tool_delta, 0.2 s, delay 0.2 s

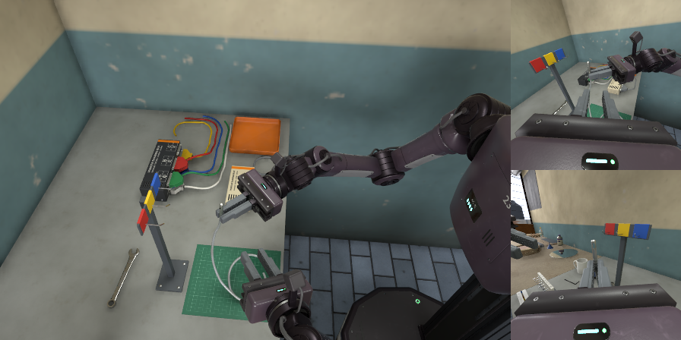R -68 659 458, -81 -2 -59, -59 -11 80, 7. L -2 628 339, -39 27 88, 91 23 34, 24. Camera 933, 0 75 67, 100 0 0

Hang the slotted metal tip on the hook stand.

R514521510472481509493 L500500497500500500500
